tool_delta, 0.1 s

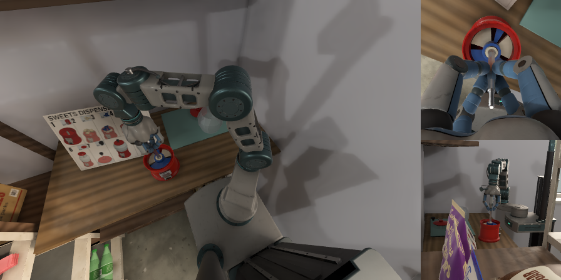R -241 487 299, -1 100 0, 100 1 6, 13, tips 0 -16 157, 16 0 158, 0 16 157, -15 0 157. Base. Camera 707, 0 83 56, 100 0 0

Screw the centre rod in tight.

R500500500500500500511t500493500i507500500m500506500r493500500 B500500500
